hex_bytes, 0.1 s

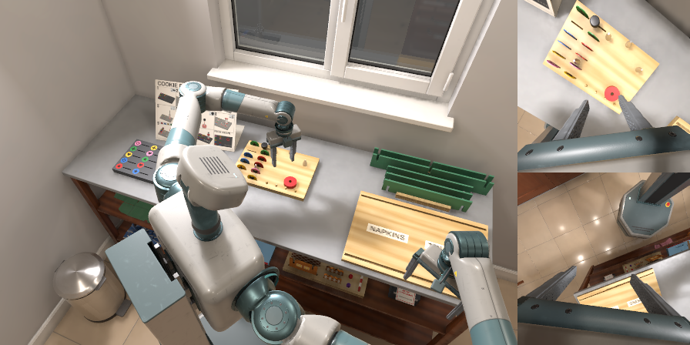R 420 997 390, 0 100 0, -60 0 80, 128. L 54 1158 1031, -1 100 0, 93 1 36, 70. Base. Camera 1330, -3 77 64, 100 4 0

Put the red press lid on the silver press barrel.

8008008008008008000007C18479087FE8007DF73A800800800
